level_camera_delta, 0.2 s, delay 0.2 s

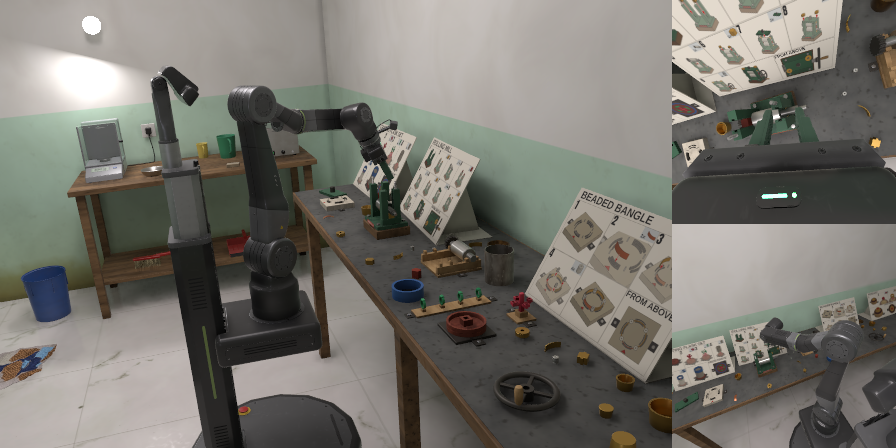R 134 464 1872, 40 89 22, 8 20 -98, 32. Base. Camera 688, -2 32 95, 100 8 0

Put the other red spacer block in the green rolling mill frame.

R514512411514517482500 B500500500
